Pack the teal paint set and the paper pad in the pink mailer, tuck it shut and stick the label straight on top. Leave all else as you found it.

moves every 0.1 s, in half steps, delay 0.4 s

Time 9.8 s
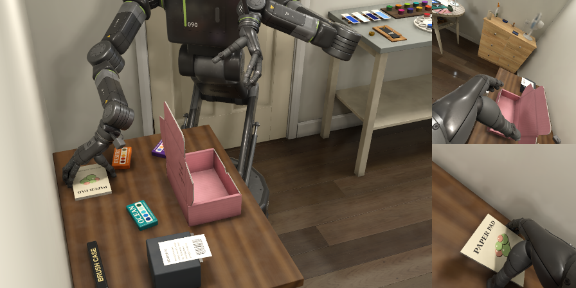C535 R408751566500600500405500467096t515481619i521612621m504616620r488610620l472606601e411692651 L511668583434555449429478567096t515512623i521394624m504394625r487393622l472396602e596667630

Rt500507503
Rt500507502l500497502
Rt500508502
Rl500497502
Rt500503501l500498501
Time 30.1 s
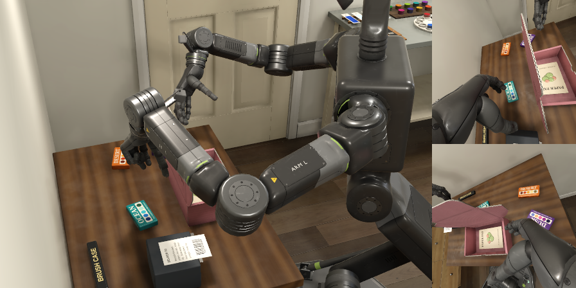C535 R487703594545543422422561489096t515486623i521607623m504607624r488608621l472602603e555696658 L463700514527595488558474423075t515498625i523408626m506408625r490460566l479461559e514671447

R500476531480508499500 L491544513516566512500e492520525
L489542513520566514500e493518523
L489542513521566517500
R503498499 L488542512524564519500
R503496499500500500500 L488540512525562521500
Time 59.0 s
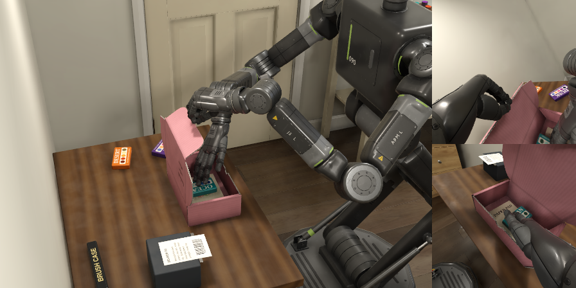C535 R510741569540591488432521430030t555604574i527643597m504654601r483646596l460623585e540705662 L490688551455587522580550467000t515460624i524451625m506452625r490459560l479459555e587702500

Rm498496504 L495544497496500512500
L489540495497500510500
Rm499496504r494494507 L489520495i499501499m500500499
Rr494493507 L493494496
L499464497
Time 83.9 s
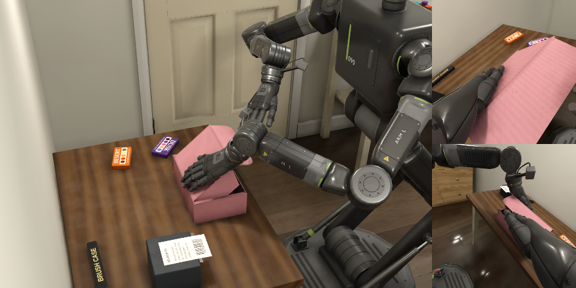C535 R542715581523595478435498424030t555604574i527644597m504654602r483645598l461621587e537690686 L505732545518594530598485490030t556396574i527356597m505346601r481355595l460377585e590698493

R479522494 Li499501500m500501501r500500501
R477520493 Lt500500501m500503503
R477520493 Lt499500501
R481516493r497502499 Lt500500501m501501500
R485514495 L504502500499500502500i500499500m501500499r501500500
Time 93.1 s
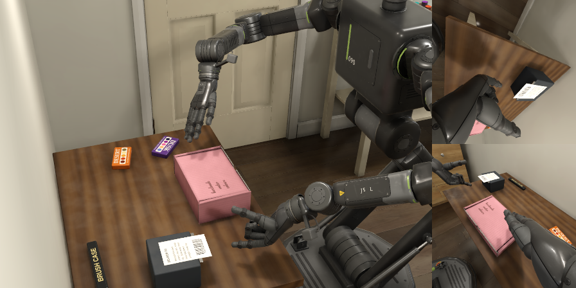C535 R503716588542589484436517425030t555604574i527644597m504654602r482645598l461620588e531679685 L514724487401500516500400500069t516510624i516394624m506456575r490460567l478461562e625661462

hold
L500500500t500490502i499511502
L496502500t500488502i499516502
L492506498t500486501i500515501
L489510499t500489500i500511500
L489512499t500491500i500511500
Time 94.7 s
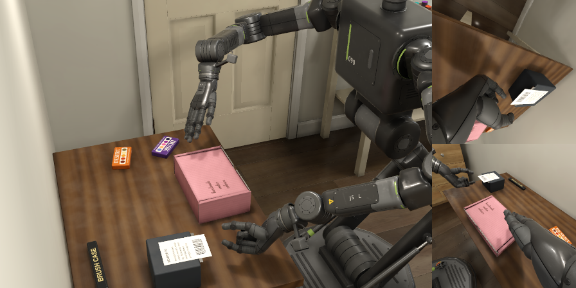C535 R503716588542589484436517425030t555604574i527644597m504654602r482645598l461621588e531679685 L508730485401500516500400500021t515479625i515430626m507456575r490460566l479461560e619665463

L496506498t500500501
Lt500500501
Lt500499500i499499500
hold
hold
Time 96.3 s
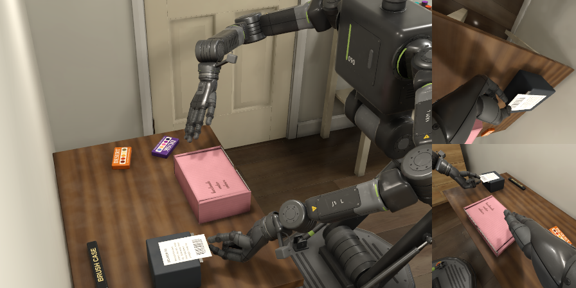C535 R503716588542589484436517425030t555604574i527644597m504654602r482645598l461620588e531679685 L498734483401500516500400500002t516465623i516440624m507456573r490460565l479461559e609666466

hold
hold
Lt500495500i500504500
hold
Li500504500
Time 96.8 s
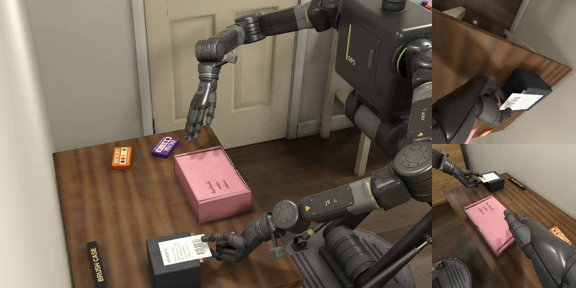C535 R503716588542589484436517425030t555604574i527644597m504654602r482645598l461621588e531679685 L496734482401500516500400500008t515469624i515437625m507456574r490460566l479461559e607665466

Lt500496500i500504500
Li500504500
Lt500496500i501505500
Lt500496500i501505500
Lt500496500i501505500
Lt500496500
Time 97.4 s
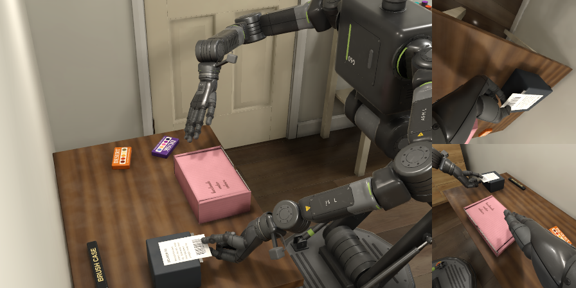C535 R503716588542589484436517425030t555604574i527644597m504654602r482645598l461621588e531679685 L496734482401500516500400500000t515463624i516442625m507456574r490460566l479461559e607665466

L499498502t500497498i500504498r500500499
Lt501495498i501505498m500500497r500500497l501500497
Lt501494498i501506498
Lt501493498i501507498m500500497r500500497
L502496501m500500497r500500497l500500498
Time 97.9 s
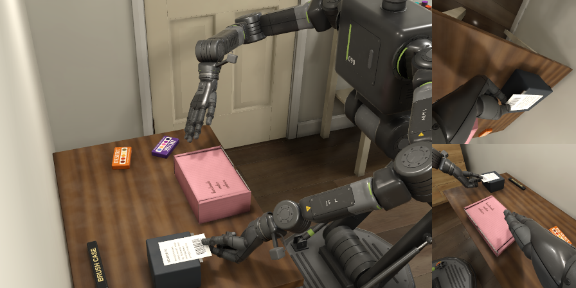C535 R503716588542589484436517425030t555604574i527644597m504654602r482645598l461621588e531679685 L496734482401500516500400500000t515460625i517447626m507456574r490460566l479461559e607665466

L504496502m500500497l500500498
L505494503m500500497r500499498l500499498
L509488504
L513480506r500499499l500499499
L515468505
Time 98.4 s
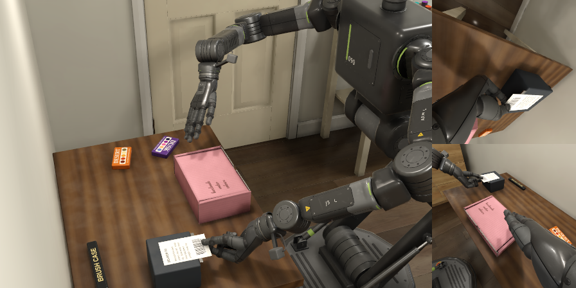C535 R503716588542589484436517425030t555604574i527644597m504654602r482645598l460621588e531679685 L496734482401500516500400500000t515460624i516448626m507456569r490460562l479461556e607665467

Rl500499500 L513458504t500494498m500500499r499499499
L508452511
R500498500 L506456523501500498500
Rl499504495 L505464540500500496500
L506474561500498496500
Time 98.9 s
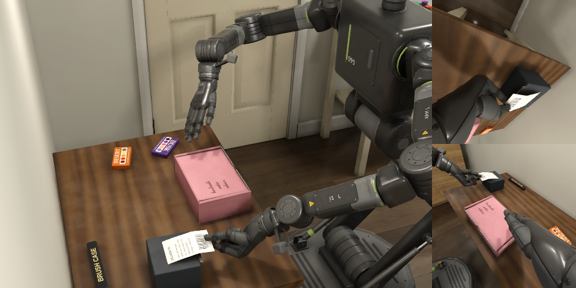C535 R503716588542589484436517425030t555604574i527644597m504654602r482645598l460621588e531679685 L498729483401500515500400500000t515459624i517448626m507456567r490459560l479459554e609663465

L508482580503498495500
L508490591503498495500
L508492596502498492500
L508496597502498492500
L509494598504498493500
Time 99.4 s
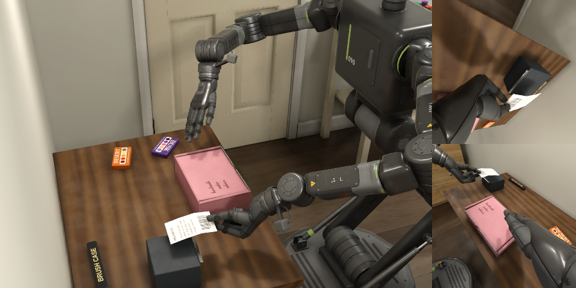C535 R503716588542589484436517425030t555604574i527644597m504654602r482645598l461620589e531679685 L499721492401503515497400499000t515459624i517448626m507456566r490459559l478459554e610657464

L509496598504498493500
L508494596504498493500
L508494597502498492500
L509494598501498494500
L509494598501498494500
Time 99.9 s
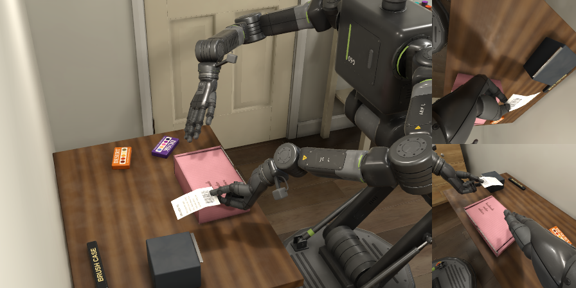C535 R503716588542589484436517425030t555604574i527644597m504654602r482645598l460620588e531679685 L501721515401509513491400497000t515459624i517448626m507456566r490459559l478459554e603661467

L508496596504496493500
L508494596504496493500
L508494596504498493500
L509494594502498492500
L509496585502498492500
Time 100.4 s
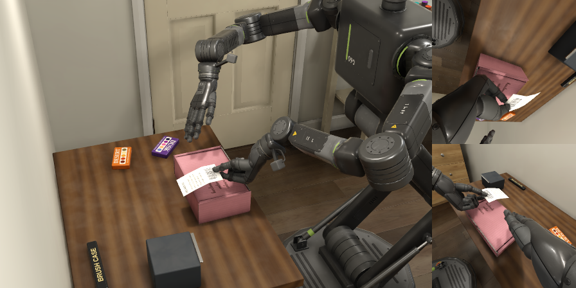C535 R503716588542589484436517425030t555604574i527644597m504654602r482645598l460621588e531679685 L503720539402514511485401495000t515459624i517448626m507456566r490459559l478459554e590665475

L508496573503498495500
L507496555502498496500
L506496534
L504498515
hold
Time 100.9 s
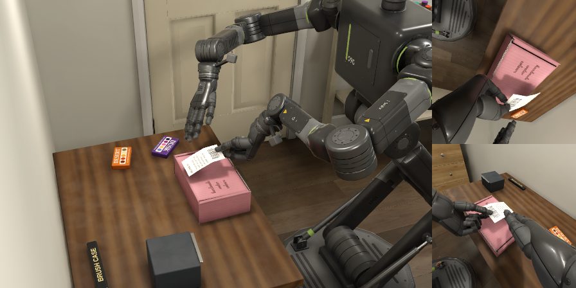C535 R503716588542589484436517425030t555604574i527644597m504654602r482645598l460621588e531679685 L504719563403521509478403492000t515459624i517448626m507456566r490459559l478459554e573670490

hold
hold
hold
hold
L502496496
hold
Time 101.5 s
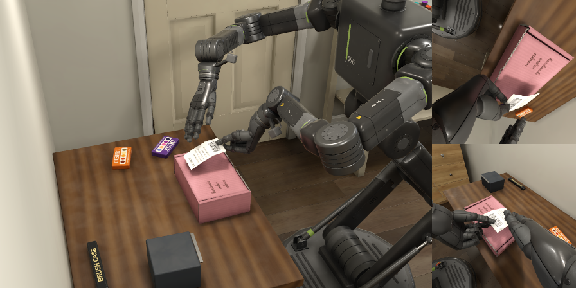C535 R503716588542589484436517425030t555604574i527644597m504654602r482645598l460621588e531679685 L505719568403522509477403492000t515459624i517448626m507456566r490459559l478459554e571671494

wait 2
R503502495 L503502499
R505506489 L503508499
R509512478502498501500 L503516499
R512516470502496501500l500499500e491504478 L503520499500502500500
R512520466 L503524499
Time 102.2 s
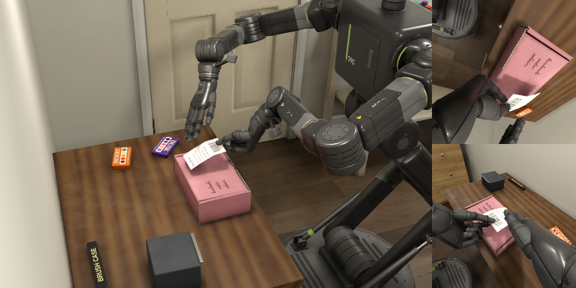C535 R503716588542589484436517425030t555604574i527644597m504654602r482645598l460621588e531679685 L505719568403522509478403492000t515459624i517448626m507456566r490459559l478459554e571671494

R513522464500496500500 L505524498
R512524466l499504495 L504518500
R511522468 L503510499
R510522476500498500500 L503504499
R508522484
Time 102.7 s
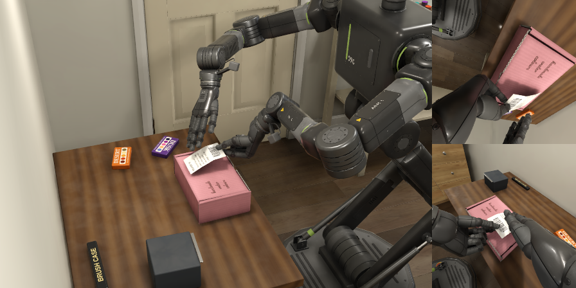C535 R505721581543589486438518423030t555604574i527644597m504654602r482645598l461618591e529681679 L505725568403522509477403492000t515459624i517448626m507456566r490459559l478459554e572673494

R504522493
R503520499 L502498501
R502520501499500502500
R503520499
R503520499
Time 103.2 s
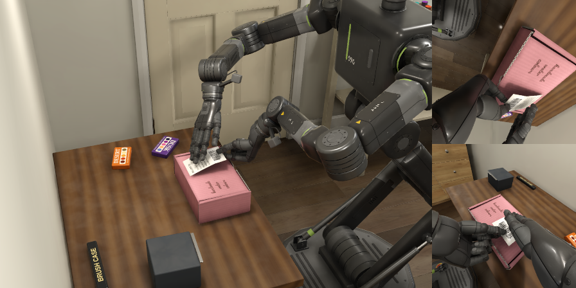C535 R507727576543589487440518422030t555604574i527644597m504654602r482645598l460620588e529684675 L505726567403522509477403492000t515459624i517448626m507456566r490459559l478459554e572674495

R503518499r500497503
R502516501r499497503
R502516501r498498502
Rr497499500
Rm499499501
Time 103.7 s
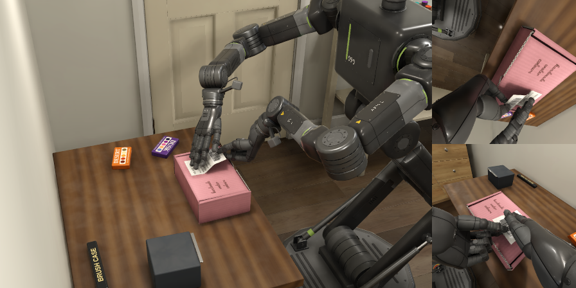C535 R506731576542590486439516422030t555604574i527644597m504654601r484646597l460620588e530686675 L505726568403522509477403492000t515459624i517448626m507456566r490459559l478459554e572674495

Rr496498502l500502496
Rr495498502
Rr494499501l499503496
Rr494498502l499503495
Rl499503495
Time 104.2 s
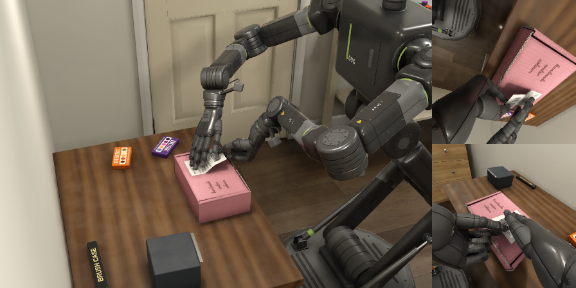C535 R506732576540590485439514422030t555604574i527644597m505654601r485646595l460621588e530687675 L505726568403522509477403492000t515459624i517448626m507456566r490459559l478459554e572674495

Rm498498502r494497503l500500499 Lt500497499i501504499
Rl500499500 Lt500501500i500501500
Rr493497503 Li500499500
Rr493497503l499503496 Lt500501500i500498500
Rm499498502r493497504l499504495 Lt500501500i499496500
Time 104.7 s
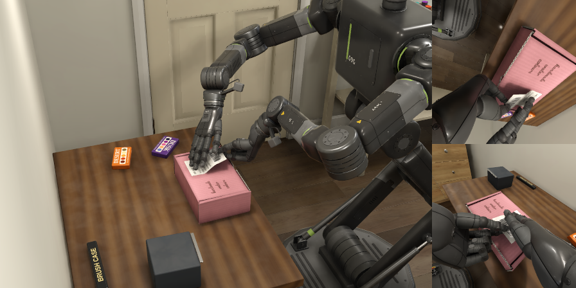C535 R506732576540590484439514422030t555604574i527644597m505654601r484646595l460621587e531687676 L505726568403522509477403492000t515460624i517448626m507456566r490459559l478459554e572674495

Rl499504495 L501498498501500498500t500502499i499494500
Rm500498503 Lt500507499i498487499m500500503r500500502l500500502
Rm500498503r493496504l500499500 Lt500507500i498484498m500500505r500501504l501502503
Rl500499500 Lt500504501i498485497m500500506r500501505
Rl500499500 L500500500i499490498m500500502r500501503l501501503
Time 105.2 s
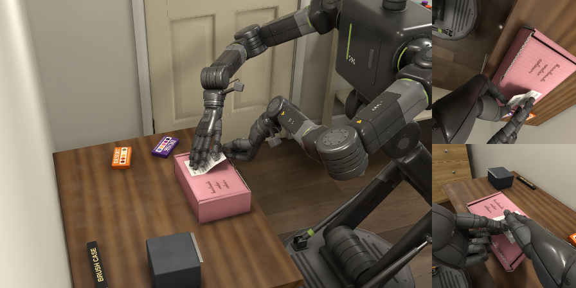C535 R506732576540590484439513422030t555604574i527644597m504653602r483646596l460622587e530687675 L505726568403522509477403492000t515463624i517449626m507456566r490459559l478459554e572674495

Rr493496504l499503496 Lt500499500i499494500m500500502r500500502
Li499496501m500500502r500500502
L504504500i499497501l500500501
Rm501499501l500503496 L506504501i499498501l500500501
Rr493495504 L508504502i500499501
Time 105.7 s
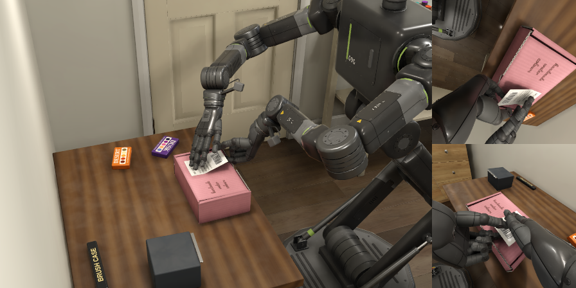C535 R506732576540590484439513422029t555604574i527644597m504653603r483646597l461619590e530687676 L505726567403522509477403492009t515469625i515433623m507456572r490460564l479461558e572674494

L512502504i500501501
Rr493495505 L515502505i500501501
L520500505i500502501
L521500506i500504500
L525498508i500504500
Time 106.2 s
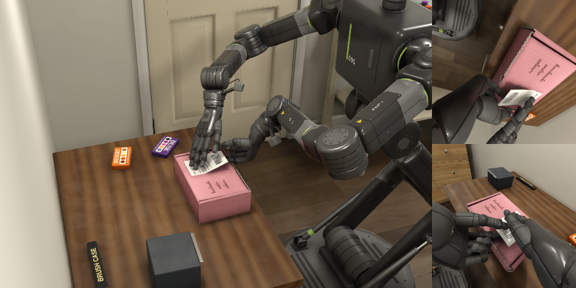C535 R506732576540590484439513422029t555604574i527644597m504653602r483645596l461621588e530687675 L506726568403523510476403492008t515468624i515434625m507456574r490460566l479461559e572674495

Rr493494506 L527498509
L525498508
L518500504
L508500502
hold
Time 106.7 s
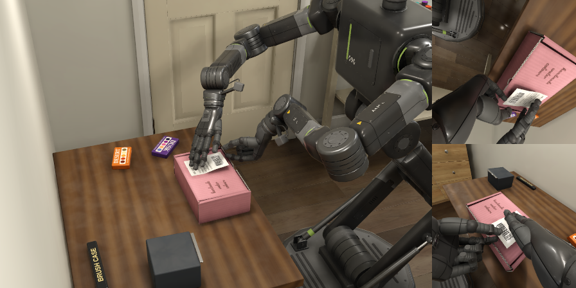C535 R506732576540590484439513422030t555604574i527644597m504653602r483646597l461621588e530687675 L511726570403523509476403491006t515468624i515438626m507456574r490460566l479461559e572676495

hold
Rr493493506
Rm500499501
hold
Rr493493507 L500500500
Rr493494507
hold
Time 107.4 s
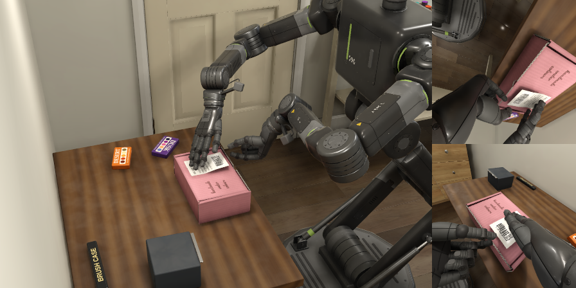C535 R506732576540590484439513422029t555604574i527644597m504653602r482645597l461621588e530687675 L514726571403523509477403492006t515468624i515438626m507456574r490460566l479461559e573677495

Rr494493507
hold
Lt500503500i500498500
R505508503m501500500 L506496496t500508500i500492500
R507506504m500501500 L517492493t500513500i500487500
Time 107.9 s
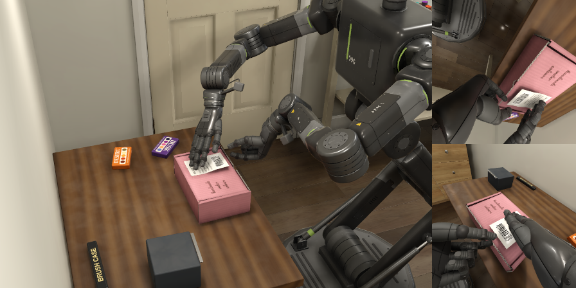C535 R506732576540590484439513422029t555604574i527644597m504653602r482645597l461621588e530687675 L514727571403523509477403492006t515468624i515438626m507456574r490460566l479461559e573677495

R513500506 L530486484t500517500i500484500
R522494511 L538482472500502500500t500518500i500483500
R537494516m500500499l500499500 L540478451499504502500t500518500i500483500
R547500517m500499500 L538478432499508502500
R542510514l499502497 L531478415500510500500t500506500
R530518511l499504495 L527480404500512500500
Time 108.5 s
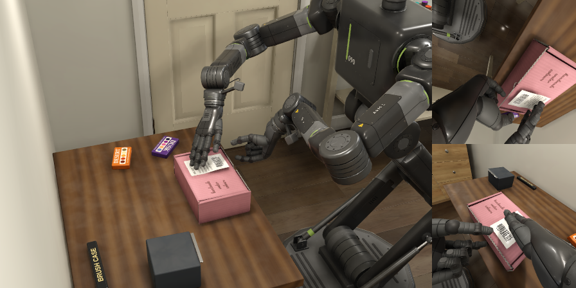C535 R507731576540590485439514422030t555604574i527644597m505654602r480645597l461621588e530687676 L517725569403523510476403491030t515484624i515422626m507456574r490460566l479461559e574676493

R519520507m500501500r499494505 L525480401502512501500
R513516504r500492508 L524482402502512501500
R512508504r501491510 L522480402500512500500
R515500505m499500500r501492509 L522480402499512502500
R526496511r502492510 L524480402499512502500
